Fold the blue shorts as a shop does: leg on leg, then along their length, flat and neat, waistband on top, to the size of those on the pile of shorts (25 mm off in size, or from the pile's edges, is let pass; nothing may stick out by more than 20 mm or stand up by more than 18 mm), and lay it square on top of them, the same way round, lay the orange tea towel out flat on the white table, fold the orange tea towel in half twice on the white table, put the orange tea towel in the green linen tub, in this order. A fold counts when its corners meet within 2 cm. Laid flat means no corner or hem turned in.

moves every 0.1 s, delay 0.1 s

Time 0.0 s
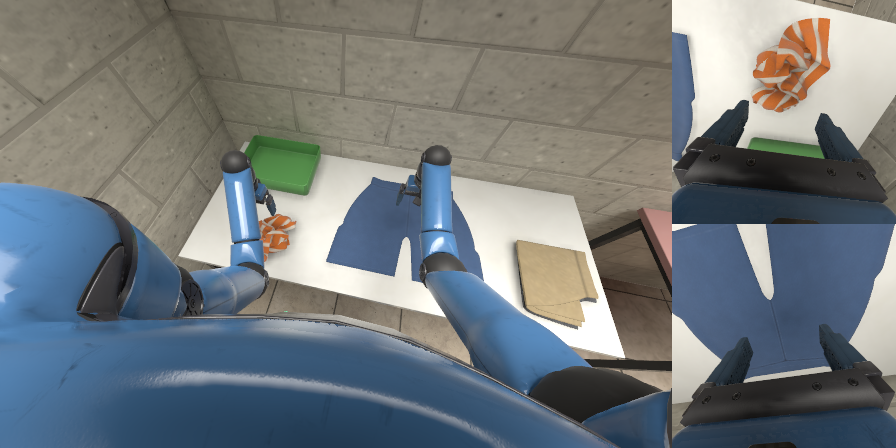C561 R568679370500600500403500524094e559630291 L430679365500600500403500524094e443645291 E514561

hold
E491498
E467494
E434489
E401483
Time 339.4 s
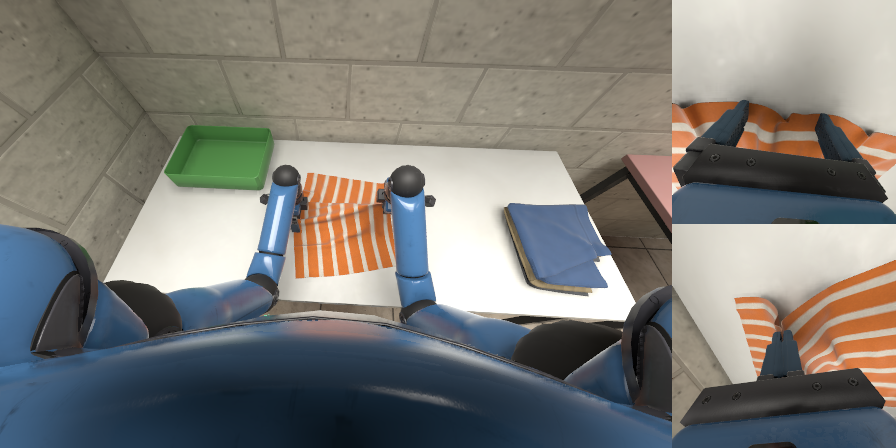C562 R539658354503594534493535406003e548647268 L463689358500600500507500600094e450645281 E505562

L499502500
hold
hold
L499495499
L500488499501500500490
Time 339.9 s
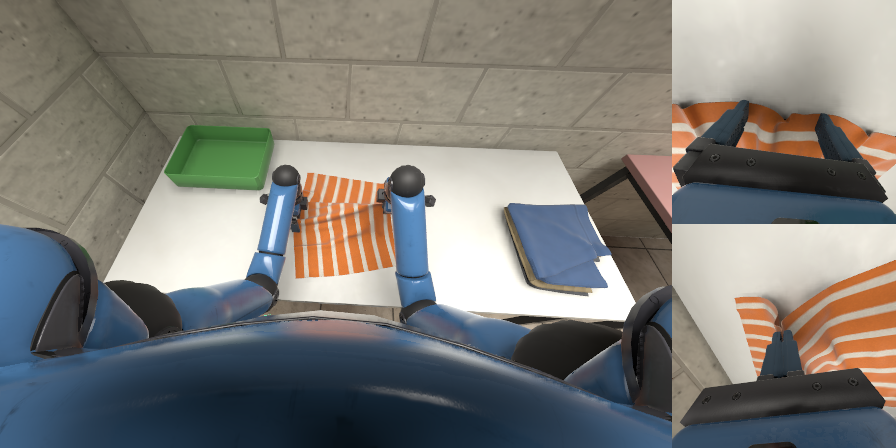C562 R539658354503594534493535406003e548647267 L463688358500600500507500600094e450645281 E505562

L501487500
L502490499500500501466
hold
L501499499500500500472
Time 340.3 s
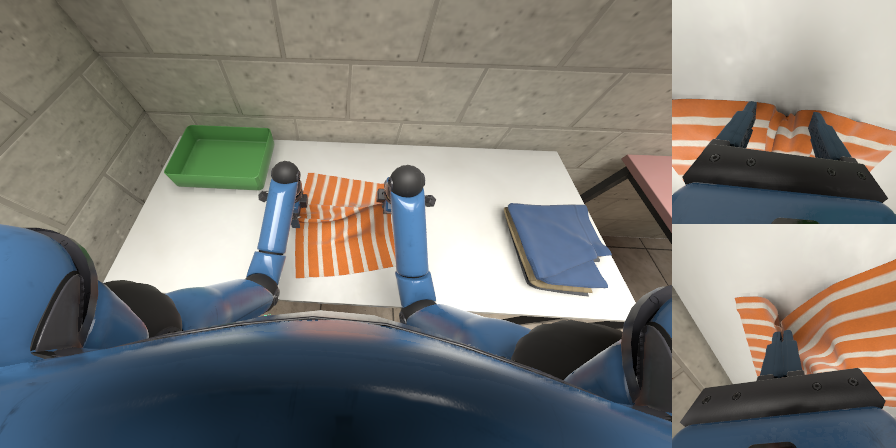C562 R539658354503594534493535406003e548647267 L464684358500600501507499600067e450645281 E505562

hold
L500501499
hold
hold
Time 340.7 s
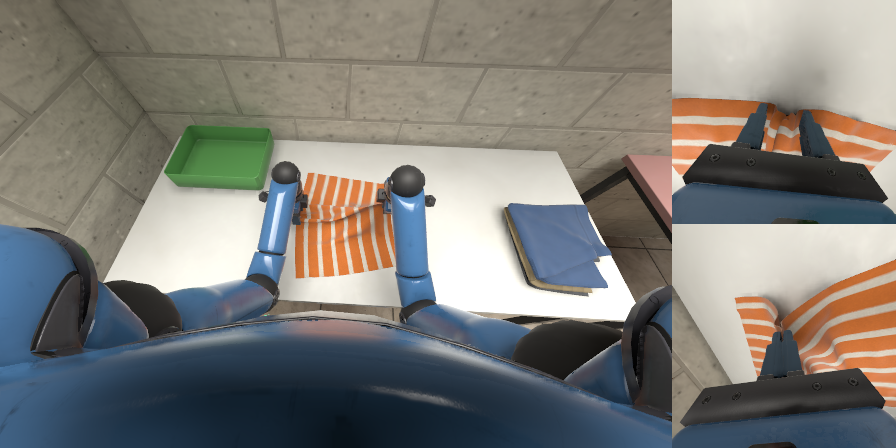C562 R539658354503594534493535406003e548647267 L464684357500600501507499600047e450645281 E505562

hold
L499493500500501500496
L497487501499501500492
L496487501
L495490500500500500482
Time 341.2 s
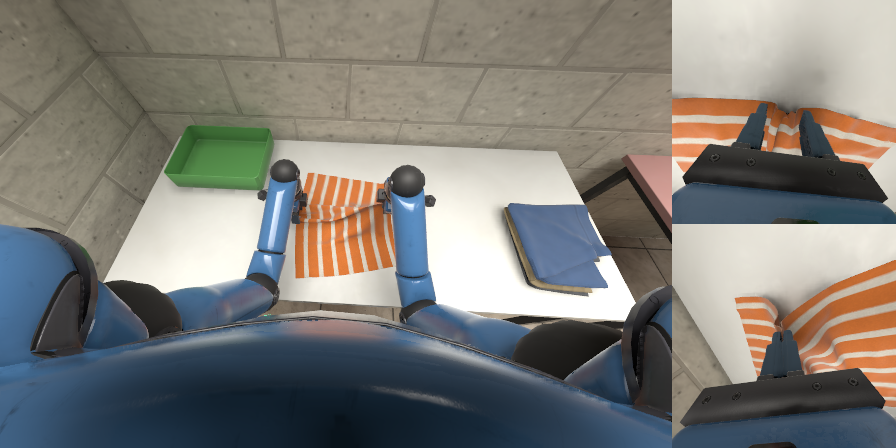C562 R539658354503594534493535406003e548647267 L463681358500600500508500600047e450645282 E505562

L491494501
L489497501
L492498500
hold
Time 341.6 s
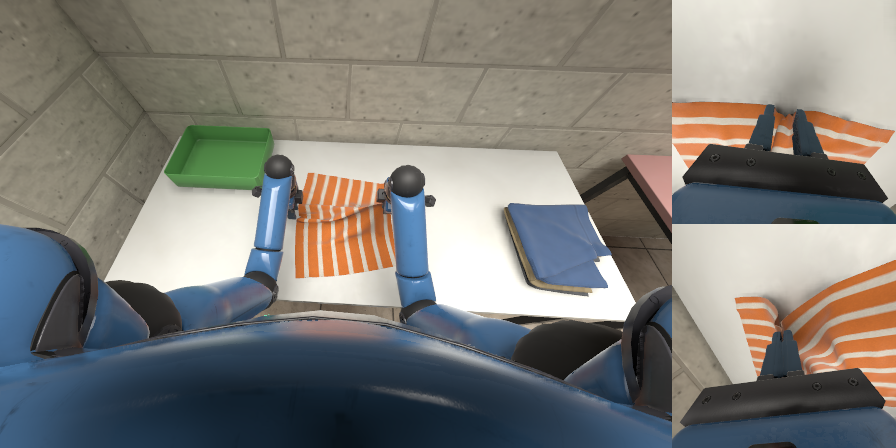C562 R539658354503594534493535406003e548647267 L460679358500600500508500600029e449645283 E505562

hold
hold
R498509499497500500500 L503502500500500500506
R496518499494500500500 L506504500500499500512
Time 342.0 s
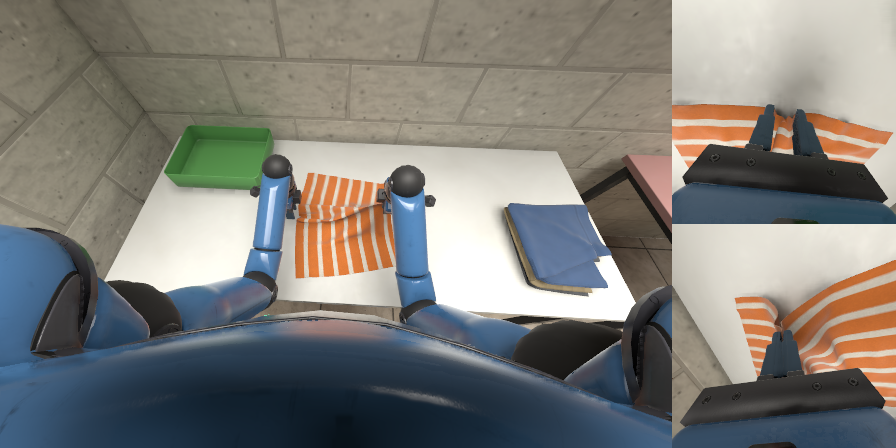C562 R539659354503594534493534406003e548647267 L459678358500600500508500600029e449645283 E505562

R495521499492500501500 L507505500
R495521499492500501500 L508504500500500500518
R495521499493500501500 L508504500
R495520499493500501500 L506504500
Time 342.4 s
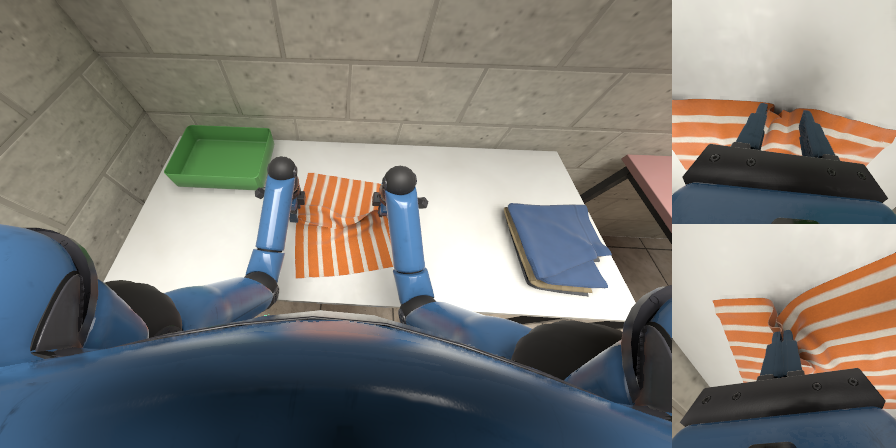C562 R537668353502597522493523403003e548646269 L462680358500600500508500600047e450645282 E505562

R497512499 L503503500
L501501500
hold
hold
hold
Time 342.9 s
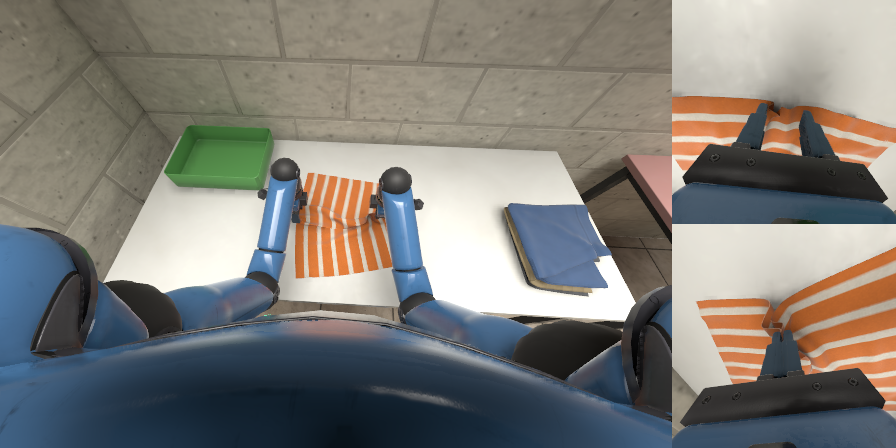C562 R536673353501598518493518402003e548646270 L464682358500600500507500600047e451645282 E505562

L502495512503500499493
L504491525506500499482
R500500500499500500500 L505490534509500499500
L506491540511500499480
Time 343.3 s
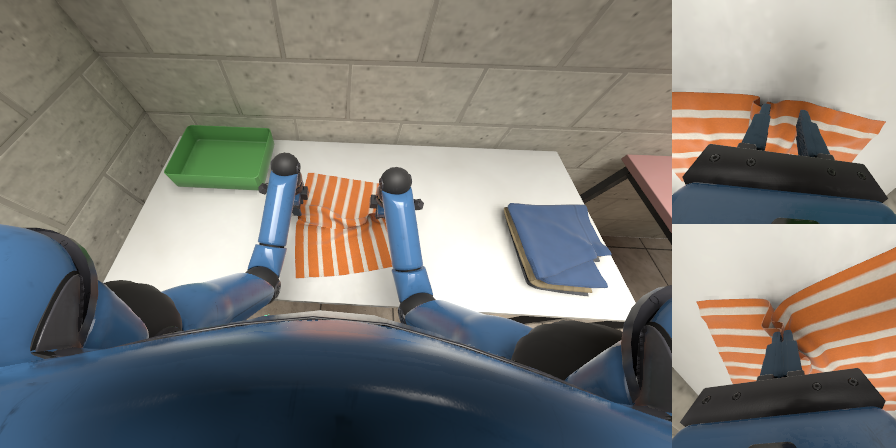C562 R536673353501598518492518402003e548646270 L465679365501600506507494600031e451644285 E505562

L506494543511500499500
L507497544512500499492
L508502543512500499500
L508506542511500499497
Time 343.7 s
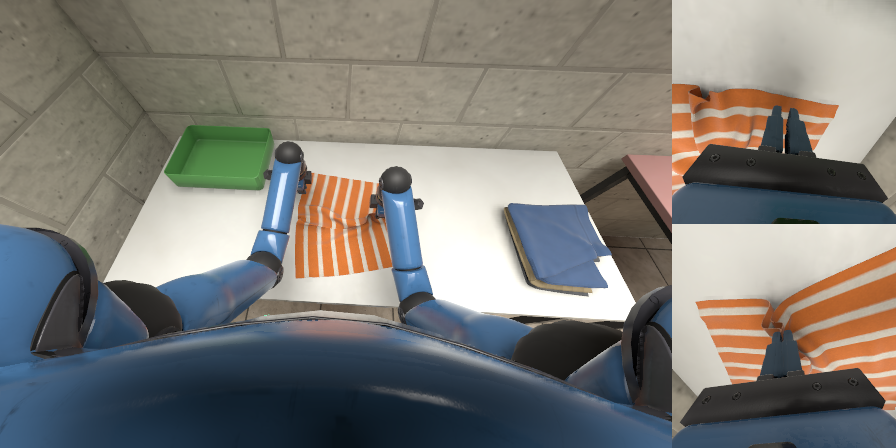C562 R536673353501599517492517402003e548646270 L468677384503597523507477597010e453640294 E505562

L508509539511500499500
L508511534510500500495
L506512526508500500500
L504509519506500499500
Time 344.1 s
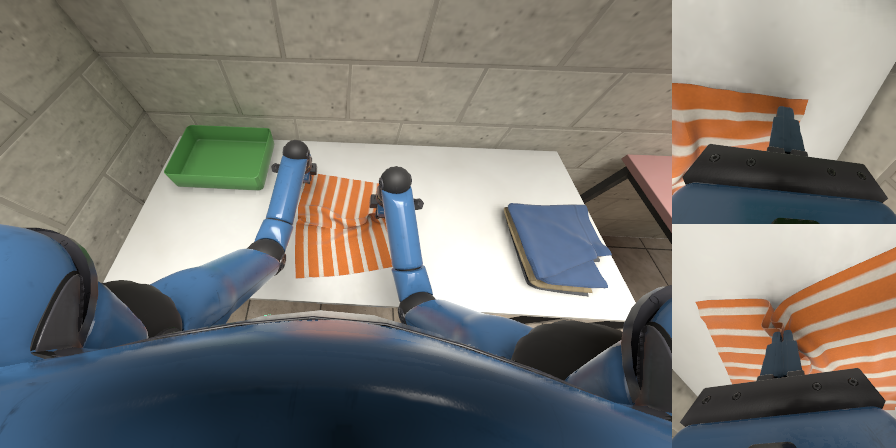C562 R536673353501599517492517402003e548646270 L471682401503593537507463593000e454636300 E505562

L502505510
hold
L500500500
hold
L500501499
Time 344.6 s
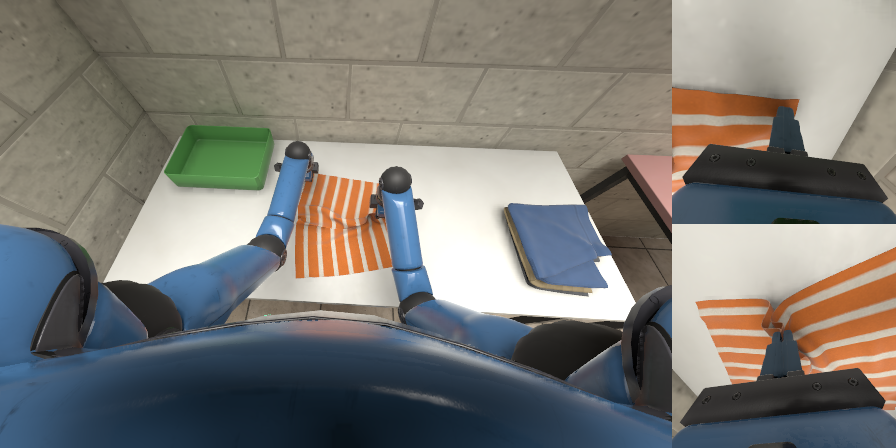C562 R536673353501599517492517402003e548646270 L472684405504592540507460591000e455634303 E505562

L500503500
L500504500
L500505500
L500505499501500501500
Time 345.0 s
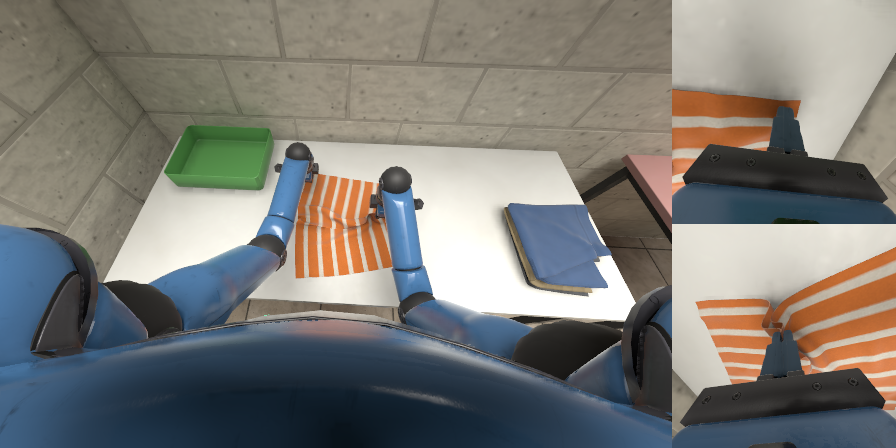C562 R536673353501599517492517402003e548646270 L472685405504592540507460591000e455634303 E505562

L499505499
L500505500
L500505500
L500505500
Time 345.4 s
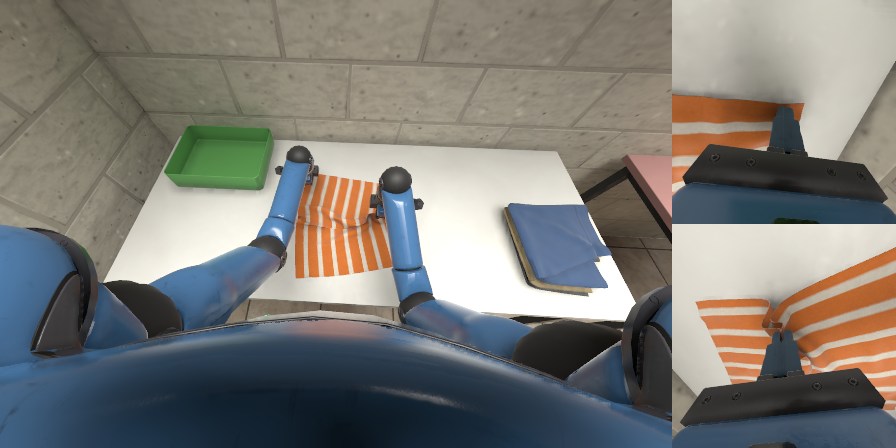C562 R536673353501599517492517402003e548646270 L472687405503591541507459591000e455635302 E505562

L500506500
L500508499
L500500500
hold
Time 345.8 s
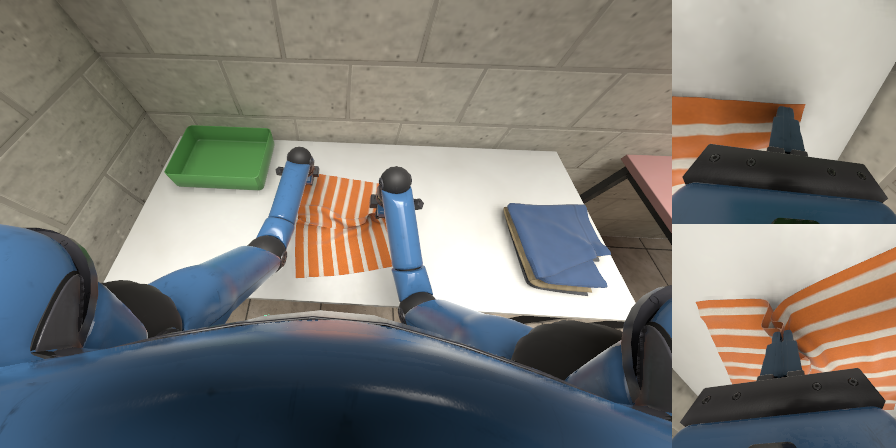C562 R535672353501598517492517402003e548646271 L472688405503591542507458591000e455635303 E505562

hold
hold
hold
hold
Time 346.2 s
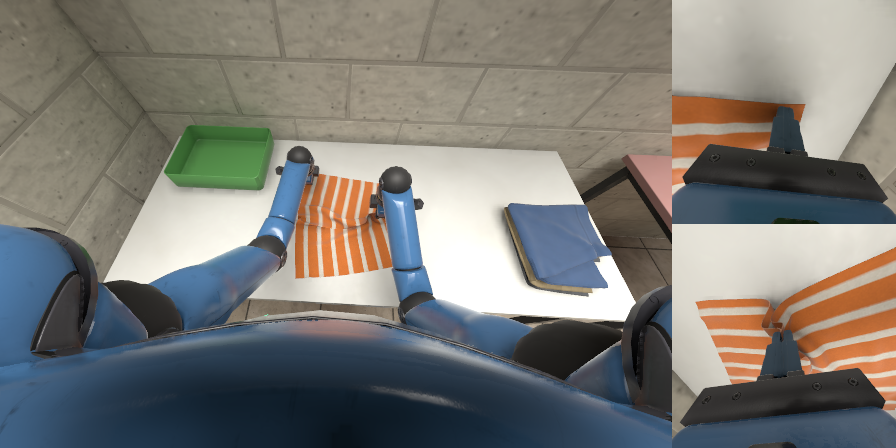C562 R536673353501599517492517402003e548646270 L472688405503591541507459591000e455635302 E505562

hold
L499501503
L499502507
L499503512
